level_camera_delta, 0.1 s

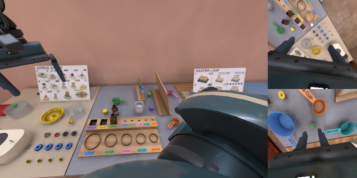R 350 482 312, 0 100 0, -5 0 100, 34. L -308 169 244, 0 100 0, -77 0 -64, 110. Base. Head -40 38. Camera 565, 0 61 79, 100 0 0

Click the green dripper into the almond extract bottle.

R500506502500500500500 L500500500 B500500500 E500500
